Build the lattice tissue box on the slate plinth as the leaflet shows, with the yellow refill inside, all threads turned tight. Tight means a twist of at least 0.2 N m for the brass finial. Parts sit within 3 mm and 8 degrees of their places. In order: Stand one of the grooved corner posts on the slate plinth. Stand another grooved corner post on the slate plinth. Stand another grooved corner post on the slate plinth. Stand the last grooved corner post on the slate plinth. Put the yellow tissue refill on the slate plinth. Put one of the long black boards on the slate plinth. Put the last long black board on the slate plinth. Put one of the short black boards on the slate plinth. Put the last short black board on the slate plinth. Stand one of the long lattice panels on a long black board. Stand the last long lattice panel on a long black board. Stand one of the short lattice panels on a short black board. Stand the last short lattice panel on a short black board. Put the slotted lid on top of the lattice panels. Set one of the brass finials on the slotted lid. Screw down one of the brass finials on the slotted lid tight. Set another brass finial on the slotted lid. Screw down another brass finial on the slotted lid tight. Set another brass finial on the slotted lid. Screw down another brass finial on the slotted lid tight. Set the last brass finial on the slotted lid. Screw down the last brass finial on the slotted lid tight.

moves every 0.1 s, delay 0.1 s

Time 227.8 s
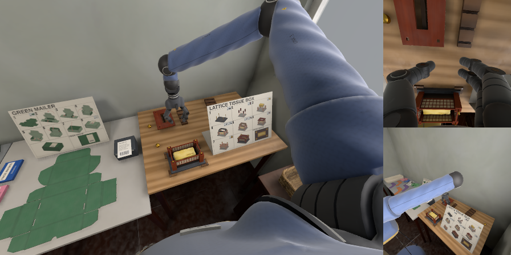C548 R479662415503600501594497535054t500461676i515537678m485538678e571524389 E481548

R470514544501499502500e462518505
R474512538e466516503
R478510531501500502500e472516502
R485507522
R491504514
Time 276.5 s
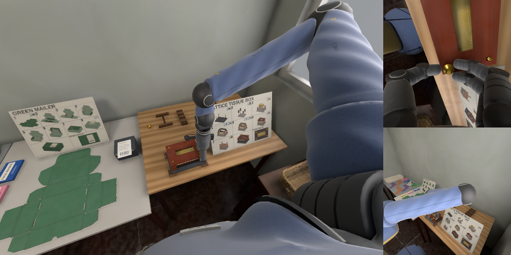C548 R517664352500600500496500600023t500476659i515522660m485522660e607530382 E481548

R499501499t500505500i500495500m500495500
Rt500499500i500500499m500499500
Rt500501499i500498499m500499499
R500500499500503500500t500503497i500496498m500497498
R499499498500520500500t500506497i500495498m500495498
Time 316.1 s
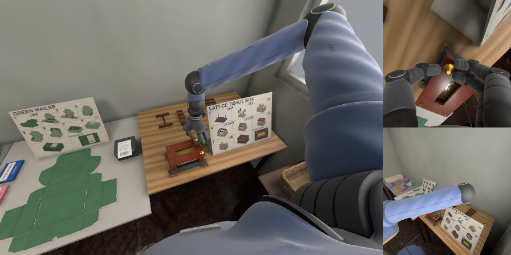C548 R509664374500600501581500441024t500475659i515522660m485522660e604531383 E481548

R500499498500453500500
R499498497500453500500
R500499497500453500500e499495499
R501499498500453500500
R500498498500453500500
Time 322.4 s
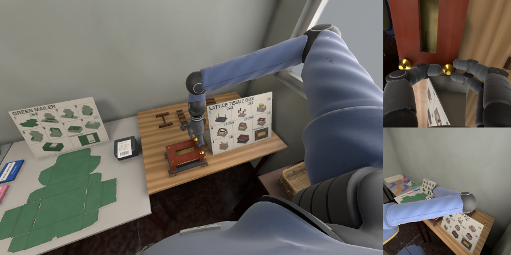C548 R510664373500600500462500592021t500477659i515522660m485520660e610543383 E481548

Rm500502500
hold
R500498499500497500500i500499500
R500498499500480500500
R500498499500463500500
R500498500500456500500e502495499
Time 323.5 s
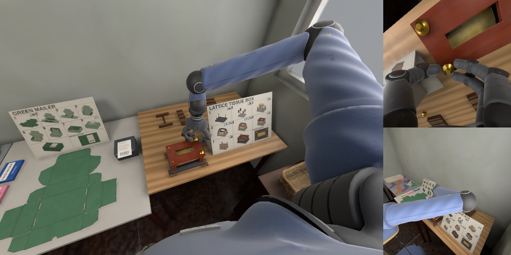C548 R510663374500600500401500517023t500476659i515522660m485522660e610540382 E481548

R499498500500454500500
R498498500501454500500
R499500499500454500500e501497499
R499499499500455500500
R498498499500455500500
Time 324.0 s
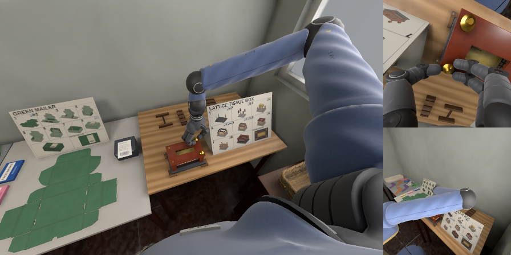C548 R510664374500600500425500434023t500476659i515522660m485522660e608537383 E481548

R498497499500454500500e499494500
R498499499500454500500
R498499499501454500500
R498499498500454500500e499495500
R499498498500454500500
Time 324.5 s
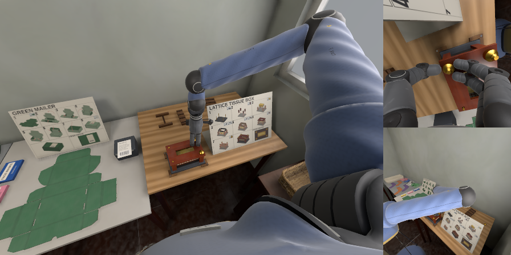C548 R509663374500600500504500400023t500476659i515522660m485522660e607535383 E481548

R498498498500453500500e499495500
R499499498500452500500
R499499498500452500500e499495500
R499499497500453500500
R499498497500453500500e501495499
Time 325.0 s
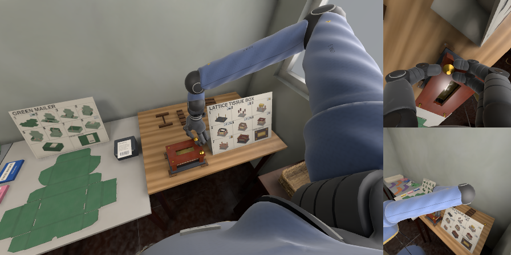C548 R509664374500600500582500442023t500476659i515522660m485522660e605531383 E481548

R500499497500454500500
R500498498500454500500e500495499
R500498498500454500500
R500499497500455500500e501495499
R500499497500455500500
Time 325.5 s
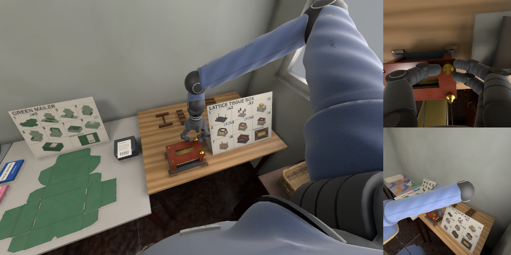C548 R509663373501600500596499528023t500476659i515522660m485522660e603528383 E481548

R500498498500454500500e501494499
R500499498500454500500
R500499498500454500500e501495499
R501498499500455500500
R501498499500468500500
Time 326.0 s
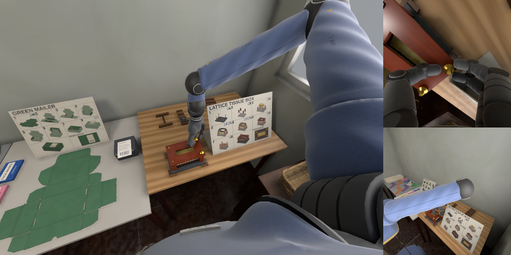C548 R509664373500600500539499592023t500476659i515522660m485522660e602524383 E481548

R500499499500487500500
hold
hold
R499499498t500502500i500498500m500498500
R499500498t500505500i500495500m500495500
Ri500495500m500495500
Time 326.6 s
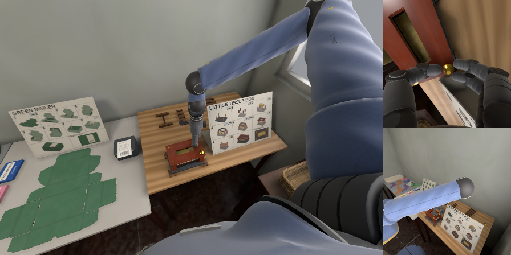C548 R510663373500600500511500599023t500477658i515522660m485522660e602523383 E481548

R499500499t500504500i500494500m500495500
Rt500499500i500499500m500499500
R499499499500503500500t500501499i500498499m500498499
R499499499500520500500t500504497i500496497m500497497e504503500
R499499498500538500500t500506497i500495497m500495497
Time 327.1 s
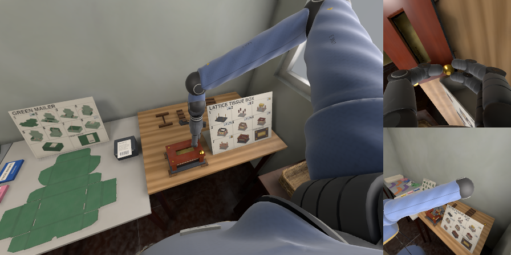C548 R509664373500600500513500599016t500479659i515518661m485518661e602523383 E481548

R498499498500545500500t500505497m500496498e505507500
R498499499500546500500
R498498499500546500500
R499498499500546500500e506507499
R499498499500546500500
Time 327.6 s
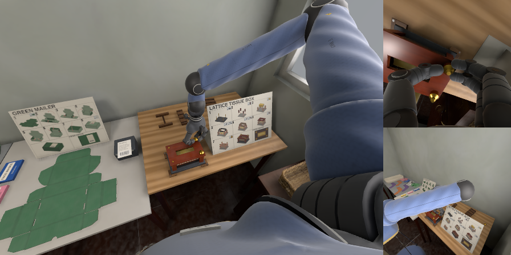C548 R509664373500600500581500558014t500481658i515518660m485517660e603527383 E481548

R499498500500546500500t500506498i500494498m500495499
R499499500500545500500e503507500
R499499499500545499500
R499499500500546499500
R499499500501547500500e505508499
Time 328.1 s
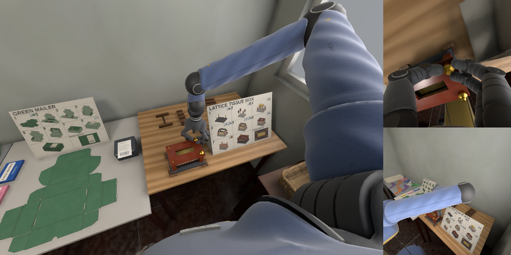C548 R509665373500600500597500475013t500481658i515517660m485516660e604531383 E481548

R500499500501546500500
R500499499500546500500
R500499499500546500500e504506499
R500499499500546499500
R500498499500546499500
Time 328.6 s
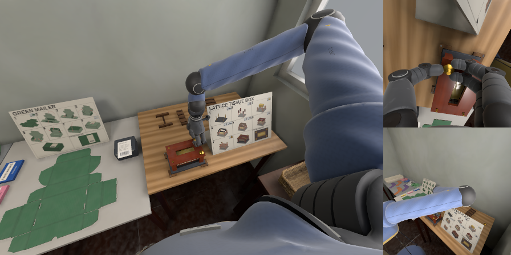C548 R509665374499600500541500409013t500481658i515517660m485516660e606534383 E481548

R500499499500546500500e507507498
R500499499500546500500
R501498499500546500500
R500499498500546500500e504505499
R500499498500546499500
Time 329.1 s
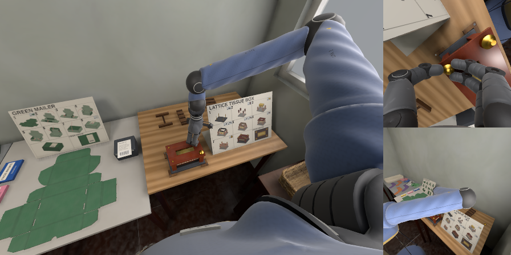C548 R509664374500600500455500411013t500481658i515517660m485516660e608537383 E481548

R500498498500546499500
R500498498500546500500e505507498
R500499498500546500500
R500499498500546500500
R500498498500546500500e506506498
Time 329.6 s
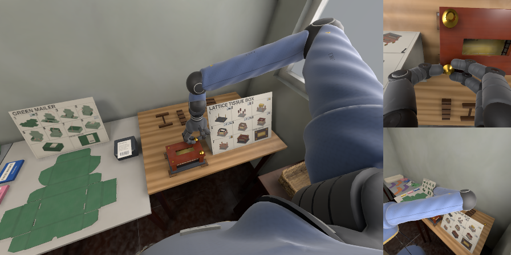C548 R510665374500600500402500480013t500481658i515517660m485516660e609540383 E481548

R499498498500546500500
R499499498500546500500e502504499
R499499498500546500500
R499498498500545500500
R499498498500546500500e505507498
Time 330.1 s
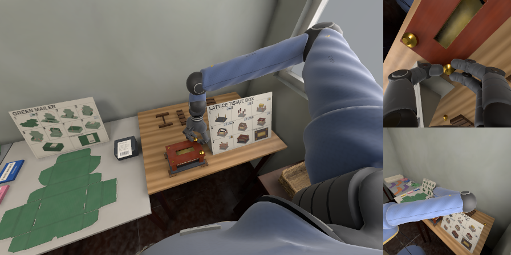C548 R510665373500600500422500563013t500481658i515517660m485516660e610543383 E481548

R499499498500535500500
R499498498500516500500
hold
hold
R499498499500500500500t500504498i500496498m500497498
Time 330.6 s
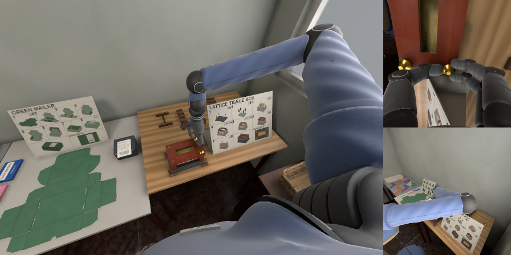C548 R510663373500600500462500593013t500481658i515517660m485516660e611543382 E481548

Rt500501499i500499499m500499499e502497499
Rt500499500i500501500m500501500e501492499
Rt500498500i500502500m500502500
Rt500497500i500503500m500503500
Rt500496500i500504500m500504500
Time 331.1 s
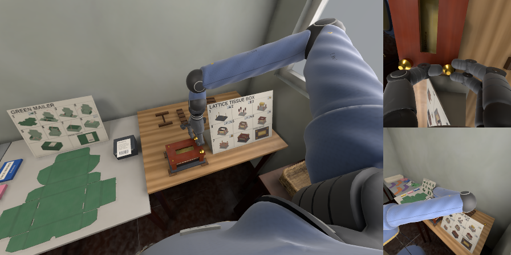C548 R510662373500600500462500593017t500479659i515519661m485518661e610540382 E481548

Ri500504500
Rt500499500m500504500
Rm500502500
hold
R500498498500497500500i500500499e501497499
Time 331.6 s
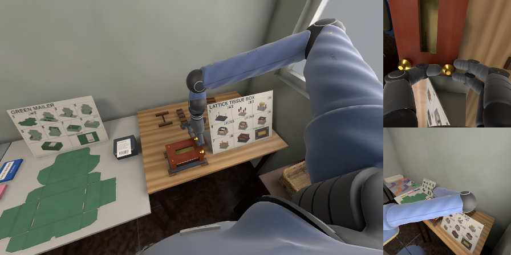C548 R510662373500600500462500593024t500476658i515523661m485522661e610540382 E481548

R500498499500484500500e497489500
R500498499500469500500
R500498499500462500500
R500499500500459500500e500497499
R500498501501455500500
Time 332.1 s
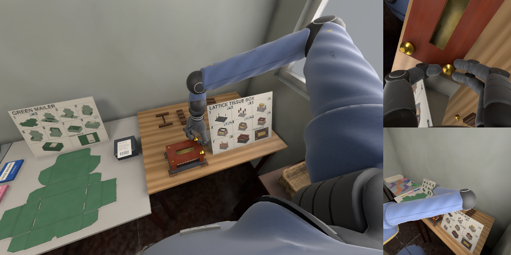C548 R510663373500600499424500565024t500476658i515523660m485522661e609538383 E481548

R499497500501454500500e501495499
R499498499500454500500
R499498500500454500500e502496499
R499498500500455500500
R499499500500456500500
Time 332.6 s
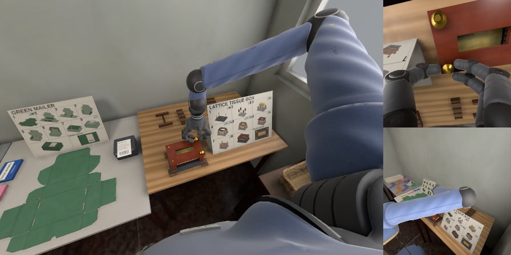C548 R510662374500600500402500482024t500476658i515523660m485522661e608534382 E481548

R499499500500456500500
R498498499500455500500
R498498499500454500500
R498499499500454500500
R498499499501454500500e499496500
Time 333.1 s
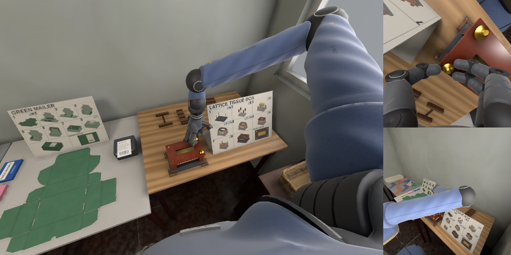C548 R509662374500600500451500413024t500476658i515523660m485522661e607533383 E481548

R498499499501455500500
R498499498500454500500e499495500
R498498498500454500500
R499498498500453500500e499495500
R499499498500453500500
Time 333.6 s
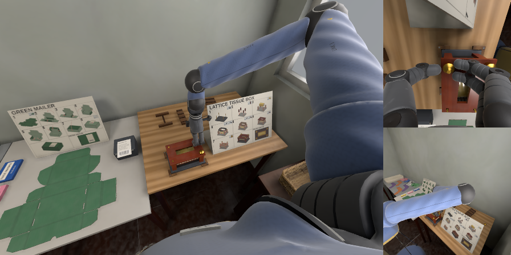C548 R509662374500600500537500407024t500476658i515523660m485522661e605530383 E481548

R499499498500453501500e501495498
R499499497500452500500
R499498497500452500500
R499498498500454500500e500495500
R500499498500454500500
